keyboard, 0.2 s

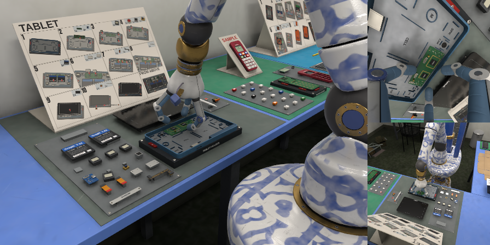R -12 389 784, -15 98 15, -68 -21 70, 54, tips 0 -35 137, 30 18 136, -30 18 136. Base. Camera 419, 0 45 89, 100 1 0

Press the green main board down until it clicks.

> r7
